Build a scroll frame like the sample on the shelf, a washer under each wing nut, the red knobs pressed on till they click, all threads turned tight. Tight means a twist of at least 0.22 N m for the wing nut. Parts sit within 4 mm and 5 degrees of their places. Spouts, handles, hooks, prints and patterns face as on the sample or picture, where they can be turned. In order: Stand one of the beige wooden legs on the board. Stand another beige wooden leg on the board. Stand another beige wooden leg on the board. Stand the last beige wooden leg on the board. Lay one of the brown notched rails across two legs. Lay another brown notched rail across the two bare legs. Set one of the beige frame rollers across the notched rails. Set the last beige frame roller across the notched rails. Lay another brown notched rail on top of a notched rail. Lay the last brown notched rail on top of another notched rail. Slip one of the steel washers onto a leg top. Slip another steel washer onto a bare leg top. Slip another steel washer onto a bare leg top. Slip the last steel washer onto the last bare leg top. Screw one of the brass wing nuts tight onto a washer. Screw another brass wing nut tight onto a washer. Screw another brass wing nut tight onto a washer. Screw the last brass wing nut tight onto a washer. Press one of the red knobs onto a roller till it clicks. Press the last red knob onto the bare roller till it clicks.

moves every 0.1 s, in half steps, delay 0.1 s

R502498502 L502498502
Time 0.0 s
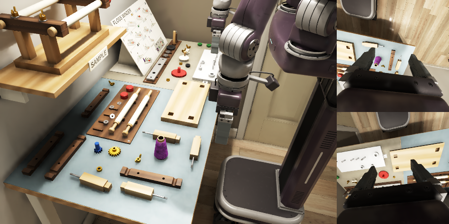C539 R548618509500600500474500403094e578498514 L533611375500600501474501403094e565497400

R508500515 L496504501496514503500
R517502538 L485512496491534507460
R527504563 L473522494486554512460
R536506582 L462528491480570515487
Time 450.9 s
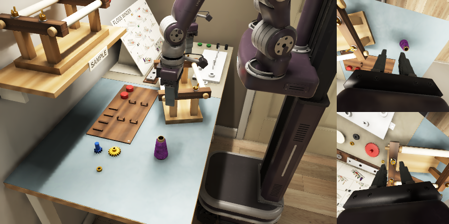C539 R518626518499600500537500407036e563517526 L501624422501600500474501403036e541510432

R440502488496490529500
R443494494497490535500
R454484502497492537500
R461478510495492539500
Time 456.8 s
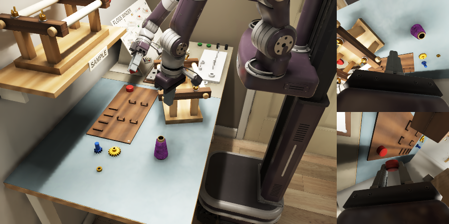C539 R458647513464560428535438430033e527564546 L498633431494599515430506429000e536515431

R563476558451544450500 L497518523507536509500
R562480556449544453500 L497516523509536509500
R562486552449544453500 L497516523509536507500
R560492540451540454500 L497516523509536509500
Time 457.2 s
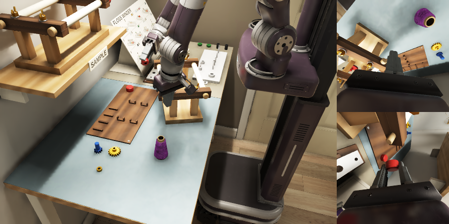C539 R471642525458546422489412454033e531559558 L497637436493597522414505450000e534519430

R560498526453536456500 L497516525509536509500
R548500499465524467500 L497516525509534507500
R535502479477512479500e505504503 L499514522507532507500e480518499
R519500479488504490500 L501512520507528507500
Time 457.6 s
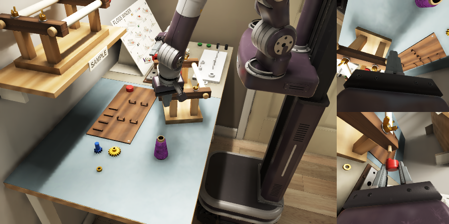C539 R482642530450535421455411489033e535558565 L496641441495595530403503474000e531524430

L500508516505520505500
L501504510503512504500
hold
hold
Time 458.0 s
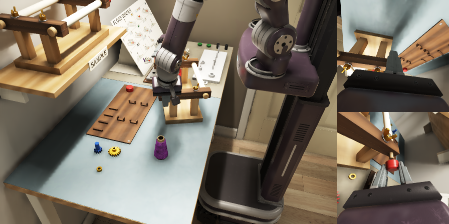C539 R484642527450533420451413495033e535559564 L496643444496594534401500489000e528526430

hold
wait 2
R502498498
R503498493 L502498502
R503498490
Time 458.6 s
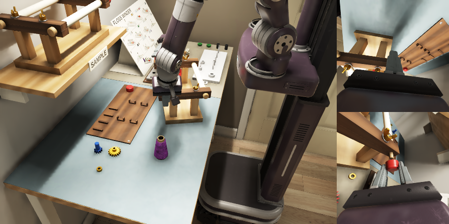C539 R484642527450533420451413495033e535559564 L496643444496594534401500490000e528526430

R503498490 L503498504
R503498490
R503498492 L503498504
R503498492 L501498504500498500500
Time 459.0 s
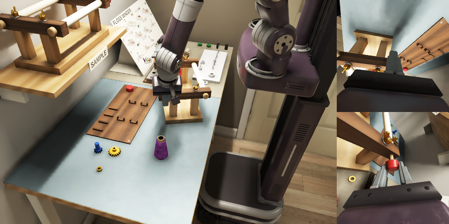C539 R484642525450533420451413495033e535558563 L496643445496594534401500490000e528526430

R503498492
R503498490
R505498489
R505498491 L502498502
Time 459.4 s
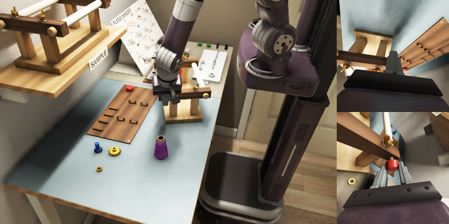C539 R484642523450533420451413495033e534558561 L496643445496594534401500489000e528526431

R503498492 L503498504
R503498492 L503498506
R503498490500500500500 L501498508
R504498487 L501498510502500500500
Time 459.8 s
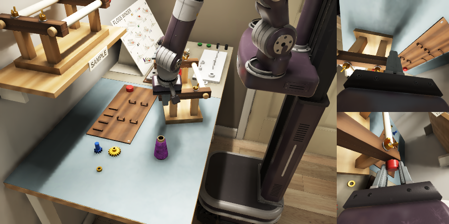C539 R485642522450533420451413495033e534558560 L496643445496594534401500489000e529526431

R504498485 L502500512
R502498500500500500500 L502498500500500500500
L504498501502500500500
L502498502
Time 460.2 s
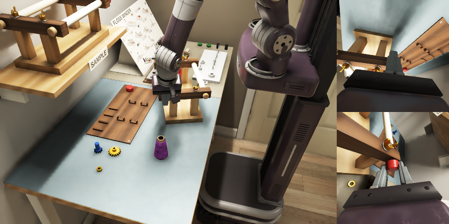C539 R485642522450534421451413494033e534557560 L496643445496594533401500489000e529525431

hold
hold
hold
R502498500498500500512 L505500489502500500500
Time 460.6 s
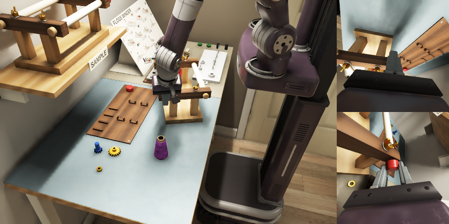C539 R485642522450534420451413494032e534557560 L496643445496594534401500488000e529526431

R504498501 L505500479
R506496513 L504498483
R508494527500500500505 L503498493
R509492535
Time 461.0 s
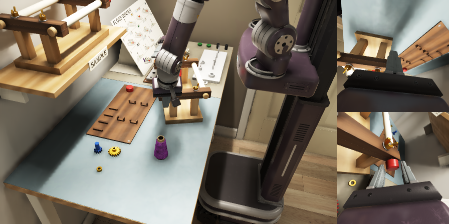C539 R485642523450533420451413495050e534558561 L496643442496594535401500488000e529526429

R509492533
R505494522
hold
hold
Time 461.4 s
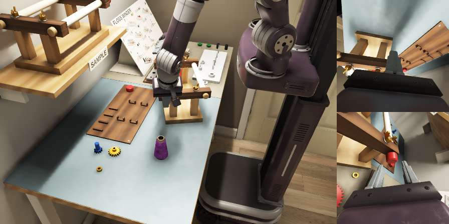C539 R486641529450533420450413495049e536557566 L496643443496594535401500488000e529526429

hold
hold
hold
L502498502
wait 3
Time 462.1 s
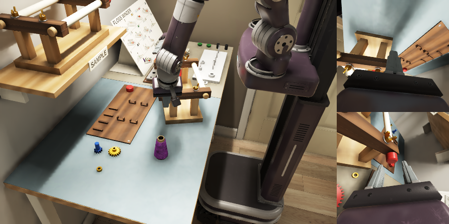C539 R486641529450533420450413495049e536557565 L496643443496594535401500488000e529526429

R482502501512492514500
R462508499524482527507
R452512493536472537500
R451512485545466544500
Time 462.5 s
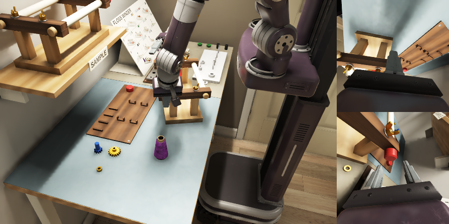C539 R481642529452536420463409481056e535558564 L496643443496594535401500488000e529526429

R456512478549462548500
R462512473549460548500 L502498500
R468514470549458546500
R467516468547458546500
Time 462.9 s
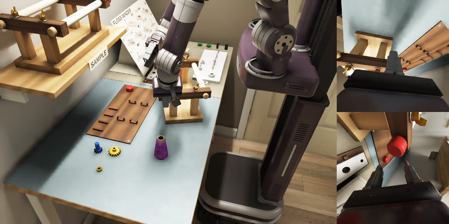C539 R472645524461549422504417445056e532559558 L496643443496594535401500488000e529526429

R467514464547456548500
R466514462545454548500
R466514458545454548500
R466516458543454546500
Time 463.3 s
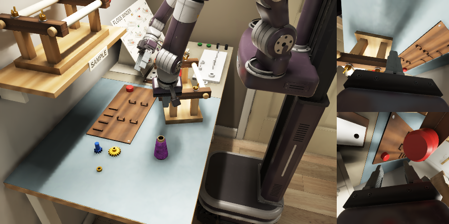C539 R464649516466562430550448430056e529560549 L496643443496594535401500488000e529526429

R466518460543454544500
R467522464540456543500
R474528475533464536500
R486530488524474525500 L502498502
